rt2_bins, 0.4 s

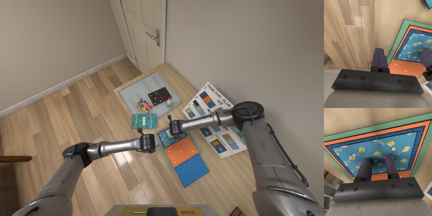R 364 -80 30, 0 0 -100, 47 -88 0, 36. L 283 71 67, 0 0 -100, 47 -89 0, 0. Base. Head 0 66. Camera 220 0 802, 41 0 -91, 0 -100 0

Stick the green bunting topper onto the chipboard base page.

0 127 130 121 128 128 128 157 127 129 129 128 128 128 255 128 128 128 128 128
